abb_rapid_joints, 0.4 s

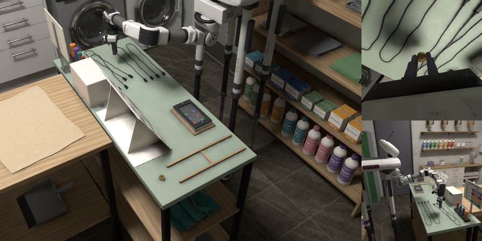R joints 2 108 96 100 73 81 -57, 554 -405 80, 0 -1 -100, 69 73 -1, 22. Torso joints 624. Base. Camera 1572 1233 1287, -51 -54 -68, -74 68 2
MoveAbsJ [1.8,107.5,96.2,100.3,73.4,80.7,-56.5], vmax, fine, tool0;
g_MoveTo 22.3;
Set_torso [623.8];
Set_base [0.0,0.0,0.0];

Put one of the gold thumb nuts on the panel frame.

MoveAbsJ [-18.4,109.1,91.2,119.0,73.3,79.8,-88.7], vmax, fine, tool0;
g_MoveTo 0.0;
Set_base [0.0,0.2,0.0];
